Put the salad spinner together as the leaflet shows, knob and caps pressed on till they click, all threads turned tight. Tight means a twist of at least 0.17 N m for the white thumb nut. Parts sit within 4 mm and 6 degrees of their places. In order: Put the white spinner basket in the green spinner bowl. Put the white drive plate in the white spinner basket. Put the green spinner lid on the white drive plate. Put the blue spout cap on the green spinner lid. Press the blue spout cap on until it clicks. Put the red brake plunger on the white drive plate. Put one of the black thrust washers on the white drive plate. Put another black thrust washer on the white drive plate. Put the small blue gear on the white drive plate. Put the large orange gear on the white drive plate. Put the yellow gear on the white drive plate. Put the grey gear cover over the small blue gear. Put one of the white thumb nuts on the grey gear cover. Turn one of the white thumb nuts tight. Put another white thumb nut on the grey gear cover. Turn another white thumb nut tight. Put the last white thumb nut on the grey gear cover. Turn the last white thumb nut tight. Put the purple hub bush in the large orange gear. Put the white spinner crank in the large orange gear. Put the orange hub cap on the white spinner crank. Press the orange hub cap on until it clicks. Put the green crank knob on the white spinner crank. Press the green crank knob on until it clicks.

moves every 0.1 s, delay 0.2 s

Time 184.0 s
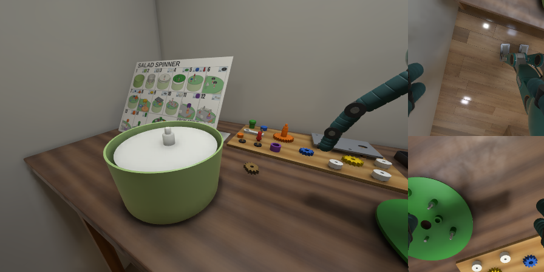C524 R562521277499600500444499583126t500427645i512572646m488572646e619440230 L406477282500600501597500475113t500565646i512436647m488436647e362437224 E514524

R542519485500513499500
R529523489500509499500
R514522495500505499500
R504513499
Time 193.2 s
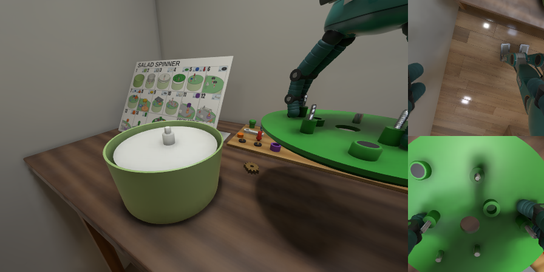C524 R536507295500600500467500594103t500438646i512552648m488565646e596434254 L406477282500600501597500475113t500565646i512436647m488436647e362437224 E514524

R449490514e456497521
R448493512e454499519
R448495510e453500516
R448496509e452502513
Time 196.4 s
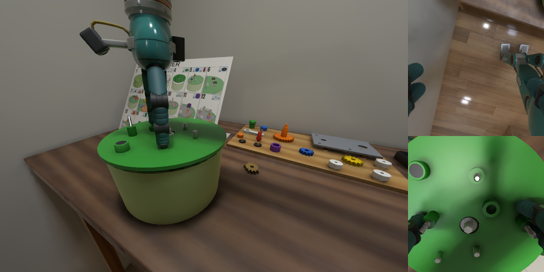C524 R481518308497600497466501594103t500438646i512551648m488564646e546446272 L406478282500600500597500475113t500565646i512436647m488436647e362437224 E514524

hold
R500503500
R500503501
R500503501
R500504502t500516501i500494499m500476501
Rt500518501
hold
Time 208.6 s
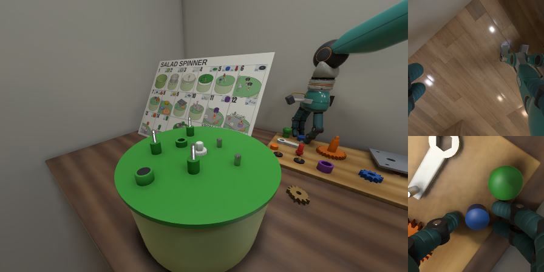C524 R585545354500600500510500599033t500475646i512524647m488524647e607458289 L390477232500600501597500523113t500565646i512436647m488436647e380437160 E486524

Rt500502500i500498500m500498500
Rt500501500i500499500m500499500
Rt500506498i500495499m500495499
Rt500510497i500492498m500492498
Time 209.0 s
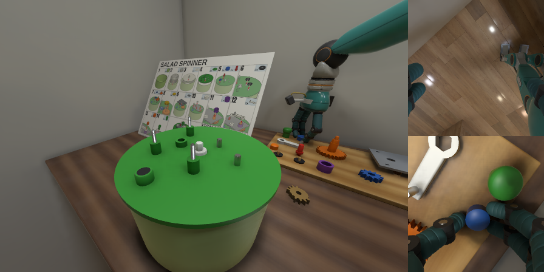C524 R585545354500600500510500599022t500480645i512519646m488519646e607458289 L390477232500600500597500523113t500565646i512436647m488436647e380437160 E486524

Rt500511496i500491497m500491497
hold
hold
R500488500
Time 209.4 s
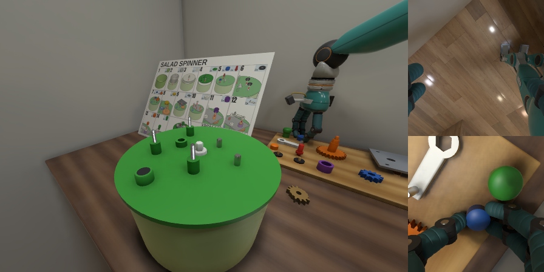C524 R585545354500600500510500599017t500483645i512517646m488517646e607458289 L390477232500600500597500523113t500565646i512436647m488436647e380437160 E486524

R499476498
R493468491e506479491
R486467481
R479472471500499500500
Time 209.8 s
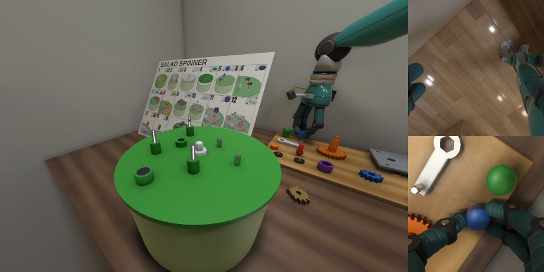C524 R584537352499600500510500599017t500483645i512517646m488517646e609453286 L390477232500600500597500523113t500565646i512436647m488436647e380437160 E486524

R474479464
R471483461499498500500
R469486461
R466487462499498500500
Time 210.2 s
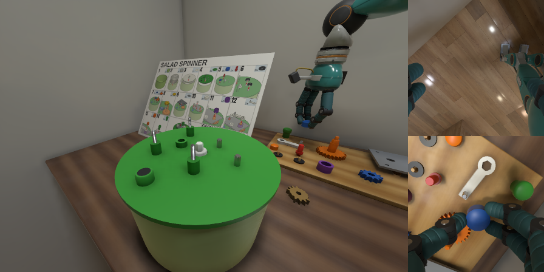C524 R574527340500600501509499600017t500483645i512517646m488517646e614446280 L390478232500600500597500523113t500565646i512436647m488436647e380437160 E486524

R465487464e497488498
R463487466499498500500
R462487468499498500500
R460487470499498500500
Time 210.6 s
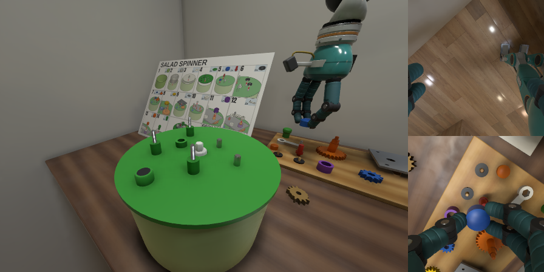C524 R559521324500600501506499600017t500483645i512517646m488517646e614441278 L390477232500600500597500523113t500565646i512436647m488436647e380437160 E486524

R459488471499498500500
R458487472499498500500e476488513
R458487473500498500500
R458487474500498500500
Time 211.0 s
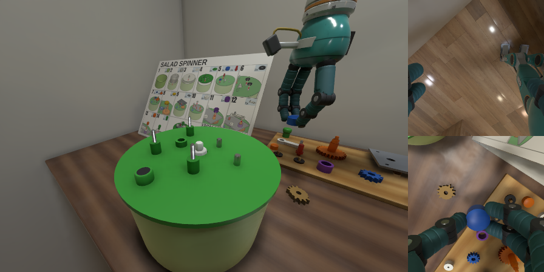C524 R541515310500600500503500600017t500483645i512517646m488517646e605437283 L390477232500600500597500523113t500565646i512436647m488436647e380437160 E486524

R458488473499498501500
R457487473499497501500
R458487473e461487510
R458488474500498500500e459485507
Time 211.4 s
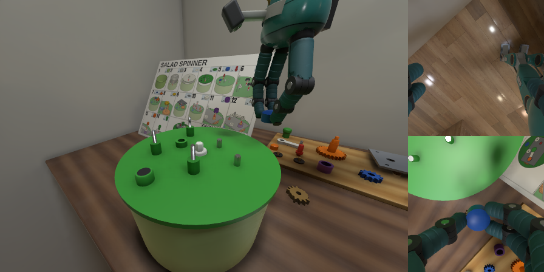C524 R519509297500600500499500600017t500483645i512517646m488517646e591432289 L390478232500600500597500523113t500565646i512436647m488436647e379437160 E486524

R457488474e457487506
R457491473500498500500e456490505
R458496474e454493503
R460507475499499501500e455498502
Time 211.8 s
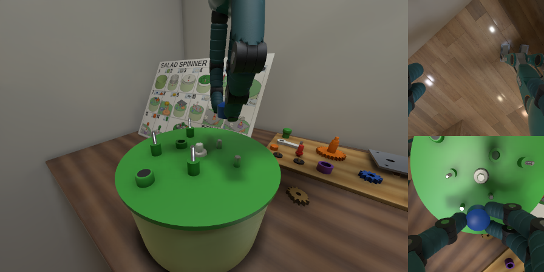C524 R503505287500600501497499600017t500483645i512517646m488517646e572427292 L390478232500600500597500523113t500565646i512436647m488436647e379438160 E486524

R466520479499499501500
R480525487
R493522495
R499514499
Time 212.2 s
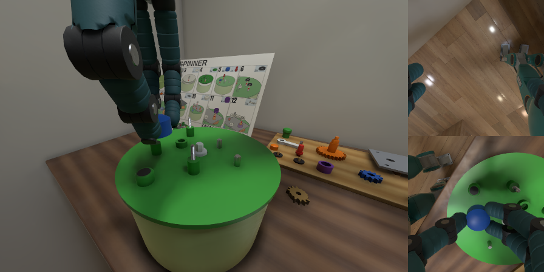C524 R487509277500600500495500600017t500483645i512517646m488517646e554428294 L390478232500600500597500523113t500565646i512436647m488436647e380437160 E486524

hold
hold
hold
R499503503500500501500
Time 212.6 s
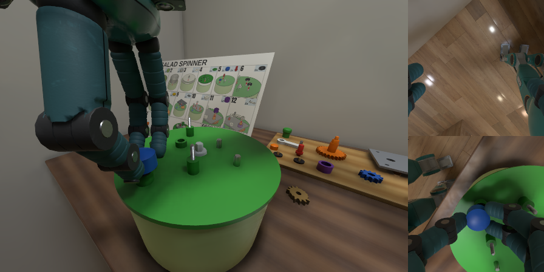C524 R486514277500600500495500600017t500483645i512517646m488517646e553430294 L390478232500600501597500523113t500565646i512436647m488436647e380437160 E486524

R498506505500500502500
R498505503
R499504501500500501500
R499504500
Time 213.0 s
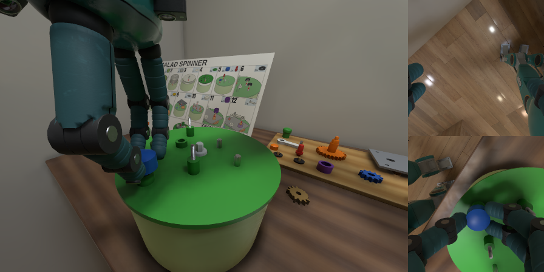C524 R485516278498600500495500600017t500483645i512517646m488517646e553431295 L390478232500600500597500523113t500565646i512436647m488436647e380437160 E486524

R500504500
R500505500
R500506500
R500504500
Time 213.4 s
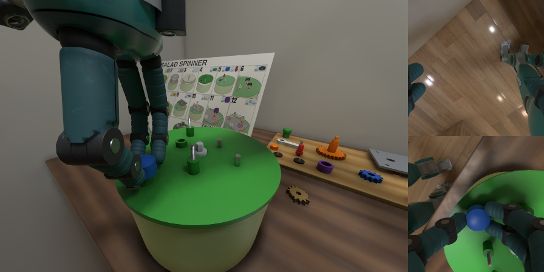C524 R485518278497600500495500600017t500483645i512517646m488517646e553432296 L390478232500600501597500523113t500565646i512436647m488436647e380437160 E486524

hold
hold
Rt500507497i500494498m500495498
Rt500502499i500498499m500498499
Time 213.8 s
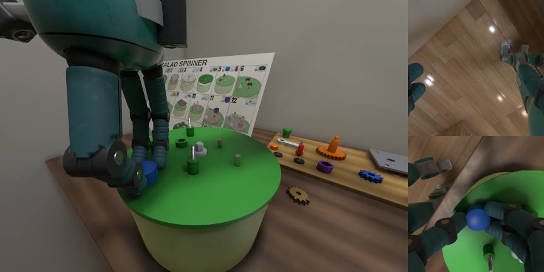C524 R485519278497600500495500600017t500483645i512517646m488517646e553433296 L390478232500600500597500523113t500565646i512436647m488436647e380437160 E486524

Rt500499500i500501500m500501500
Rt500498500i500502500m500502500
Rt500497500i500504500m500503500
Rm500503500
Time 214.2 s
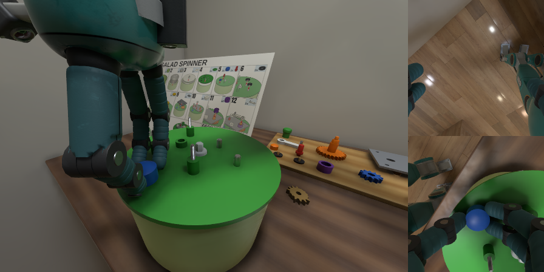C524 R485519278497600500495500600021t500481645i512518646m488518646e553433296 L390478232500600500597500523113t500565646i512436647m488436647e380437160 E486524

Rt500498500
Rt500498500m500502500
R500498500i500501500
R499490501500498500500
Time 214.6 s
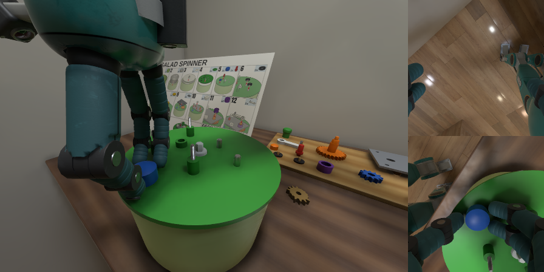C524 R485519278497600500495500600027t500478645i512522646m488521646e553433296 L390478232500600500597500523113t500565646i512436647m488436647e380437160 E486524

R498483502500494500500m500501500
R497488504500483499500
R495496506501471499500e496504501
R493500507501466499500e494507502
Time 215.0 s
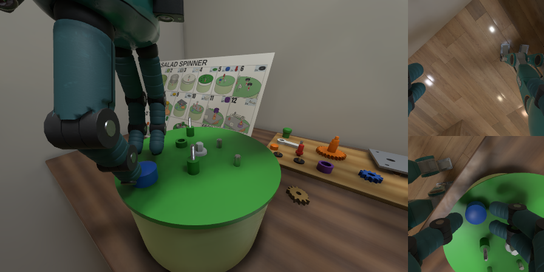C524 R484514279498600500482500598028t500477645i512522646m488522646e554432295 L390478232500600501597500523113t500565646i512436647m488436647e380437160 E486524

R493500508501466499500e495508503
R495501507500472499500e496508503
R496502505500481500500
R498504502500490500500
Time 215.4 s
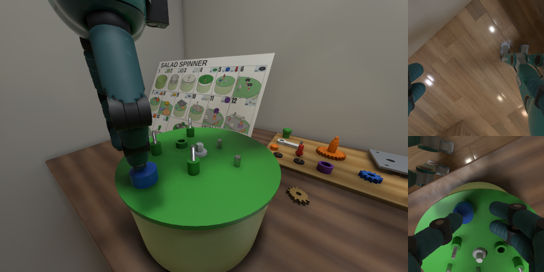C524 R482514282500600500439500579028t500477645i512522646m488522646e552435297 L390478232500600500597500523113t500565646i512436647m488436647e379437160 E486524

R499506501
R500507500
R500509500
R500509500t500499501
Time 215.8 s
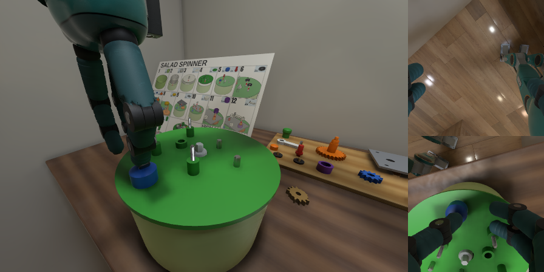C524 R481516283500600500432500573028t500477645i512522646m488522646e551437297 L390478232500600501597500523113t500565646i512436647m488436647e379438160 E486524

R500506501
R500499501t500499502
R500491501
R500491500
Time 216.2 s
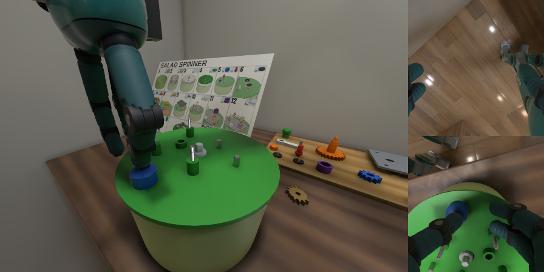C524 R481515283501600499432501573029t500476646i512522646m488522646e551437297 L390478232500600500597500523113t500565646i512436647m488436647e379437160 E486524

R501495499
hold
Rt500500499
R500498501t500502499m500501500
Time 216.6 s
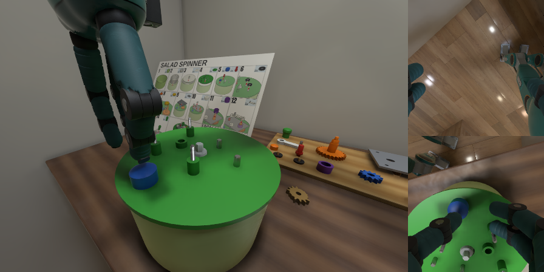C524 R481513283500600500432500573029t500476646i512522646m488522646e552436297 L390478232500600501597500523113t500565646i512436647m488436647e380438160 E486524

R504489502t500505499i500498500m500498500
R510479503t500501500i500499500m500499500
R525480507500501500500t500503499i500498500m500498500
R539487513500502500500t500499500i500500501e542491497
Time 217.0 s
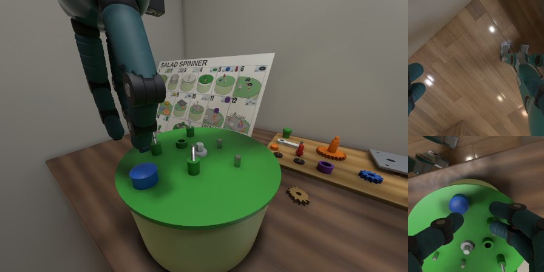C524 R485507284500600500432500573025t500479645i512521646m488521646e555434296 L390478232500600501597500523113t500565646i512436647m488436647e380438160 E486524

R546497515500502500500
R548504515500502500500
R547509516500502499500m500500501
R546512517500502499500i500500499
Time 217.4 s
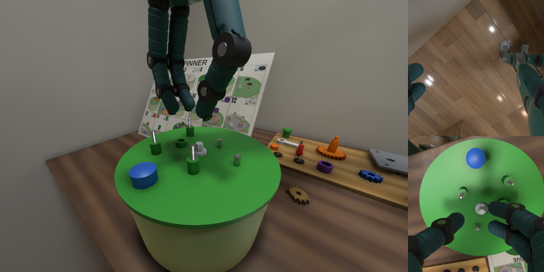C524 R505506290499600500435499576025t500478645i512521647m488520646e575432295 L390478232500600501597500523113t500565646i512436647m488436647e380437160 E486524

R546512518500502500500e544507487
R545512520500503500500
R543512522
R542513524500502499500
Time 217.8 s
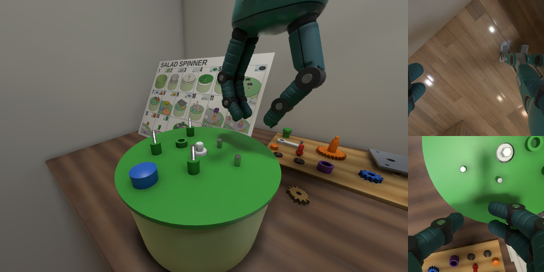C524 R523511297499600500437499578025t500478645i512521646m488521647e595436289 L390478232500600501597500523113t500565646i512436647m488436647e380437159 E486524

R541511527500503500500
R540511529500503500500
R539512530
R538512531501502499500e516506489
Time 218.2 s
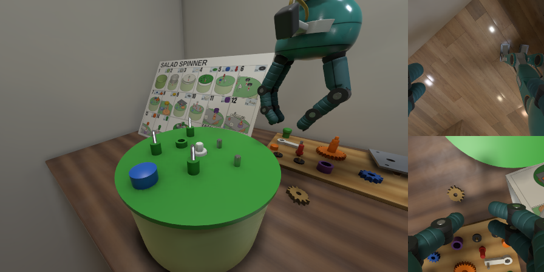C524 R544517310499600499440500580025t500478645i512521646m488521647e609441282 L390478232500600501597500523113t500565646i512436647m488436647e380437160 E486524

R537513532501503499500e512504491
R536515532501502500500e509506494
R534520530500502500500
R530524526
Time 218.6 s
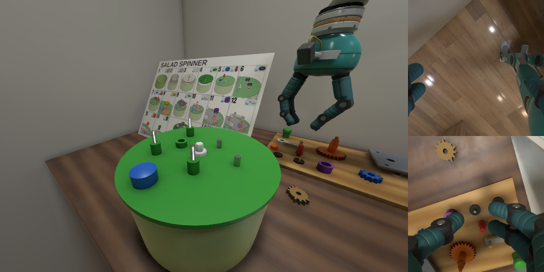C524 R558522322500600500443500582025t500478645i512521646m488521647e615444278 L390478232500600501597500523113t500565646i512436647m488436647e380437160 E486524

R519524517501501500500
R508521507
R502512502
R501504501
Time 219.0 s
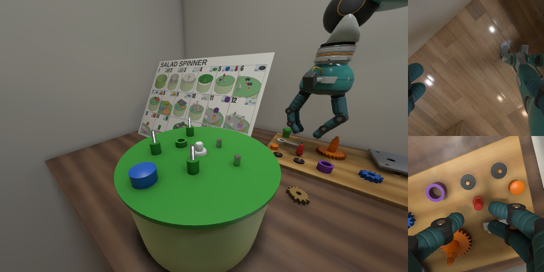C524 R567532330500600500444500583025t500478645i512521646m488521647e616449279 L390477232500600501597500523113t500565646i512436647m488436647e380437160 E486524

hold
hold
R500508500
R500517501
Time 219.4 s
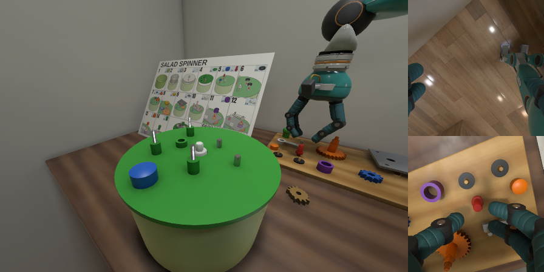C524 R568533330500600500444500583025t500478645i512521646m488521647e616449279 L390478232500600501597500523113t500565646i512436647m488436647e380437160 E486524

R500521501
R499521500
R500519500
R500516500
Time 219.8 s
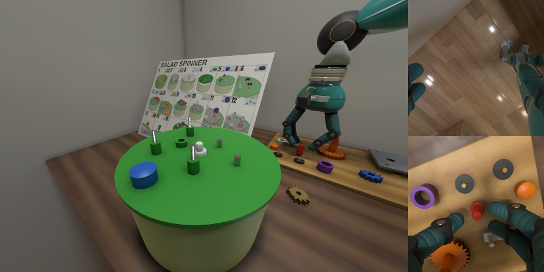C524 R568542330500600500444500583025t500478645i512521646m488521647e615453281 L390478232500600500597500523113t500565646i512436647m488436647e380437160 E486524

R500510500
hold
Rm500501500
Rt500503500i500497500m500496500
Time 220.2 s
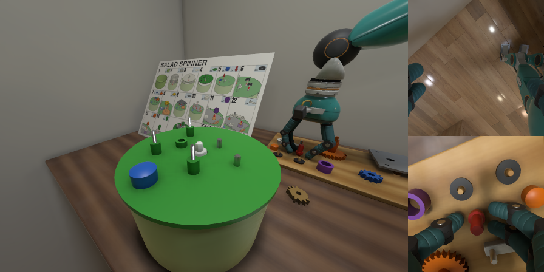C524 R568546331500600501444500583025t500478645i512521646m488520647e614455282 L390478232500600501597500523113t500565646i512436647m488436647e380437160 E486524

Rt500510500i500490500m500495500
hold
Rt500504500i500496500m500495500
Rt500499500m500495500
Rt500501500i500498500m500499500
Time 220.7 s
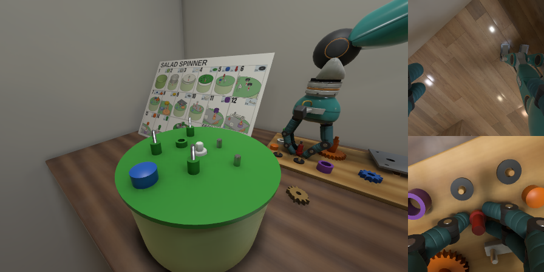C524 R568546330500600500444500583012t500486645i512514647m488515647e614455283 L390478232500600500597500523113t500565646i512436647m488436647e380437160 E486524

Rt500505498i500495498m500499499
Rt500509497i500493498m500498499
Rt500509497m500496498
Ri500493498
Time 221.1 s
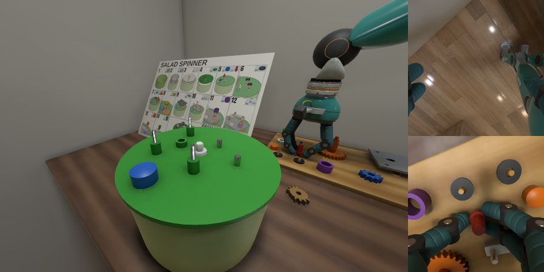C524 R568546330500600500444500583009t500487645i512514646m488513646e614455282 L390478232500600500597500523113t500565646i512436647m488436647e380437160 E486524

Rm500496498
hold
hold
R499488499e500492498
